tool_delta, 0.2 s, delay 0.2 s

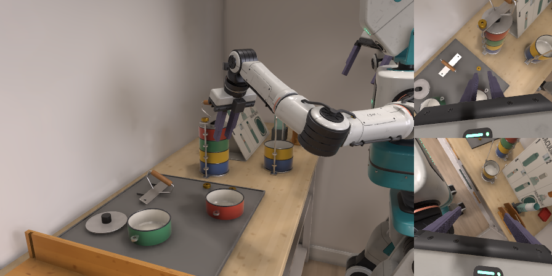R 588 177 1336, -39 92 -5, -46 -15 88, 128. L 43 307 1011, -19 90 40, 89 -1 45, 28. Base. Camera 1376, -1 30 95, 100 2 0

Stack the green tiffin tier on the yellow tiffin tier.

R500500500 L456411506500500501505
